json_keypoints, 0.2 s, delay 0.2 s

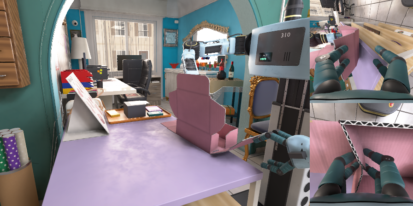R 448 -113 817, 0 0 -100, -20 98 0, 0, tips 18 -4 131, 19 10 131, -19 4 130, -19 -11 130. L 379 205 850, 14 -89 -43, -6 43 -90, 59, tips 19 38 131, 19 -38 131, -19 -38 131, -19 38 131. Base. Camera 880 559 1130, -34 -91 -23, -94 35 -1
{"right": {"points": [447.9, -113.0, 937.4, 449.5, -122.9, 817.4, 445.5, -103.3, 817.4], "thumb": [18.2, -4.0, 130.7], "index": [18.6, 10.4, 130.7], "middle": [-18.6, 3.9, 129.8], "ring": [-18.6, -11.3, 130.4]}, "left": {"points": [362.5, 312.5, 902.1, 376.4, 222.3, 814.8, 381.1, 188.6, 886.1], "thumb": [18.6, 37.8, 131.2], "index": [18.6, -37.5, 130.9], "middle": [-18.6, -37.8, 131.2], "ring": [-18.6, 37.9, 131.0]}, "base": [0.0, 0.0, 0.000]}

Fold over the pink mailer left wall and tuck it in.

{"right": {"points": [448.3, -114.4, 926.8, 450.2, -124.4, 806.8, 446.3, -104.8, 806.8], "thumb": [18.4, 2.9, 127.7], "index": [18.6, -2.3, 126.1], "middle": [-18.6, -4.4, 126.0], "ring": [-18.6, -2.4, 127.3]}, "left": {"points": [372.5, 257.5, 909.7, 385.5, 165.7, 823.6, 390.1, 133.0, 896.2], "thumb": [18.6, 37.9, 131.2], "index": [18.6, -37.7, 130.9], "middle": [-18.6, -38.3, 131.3], "ring": [-18.6, 37.7, 131.0]}, "base": [-0.1, 0.1, 0.000]}
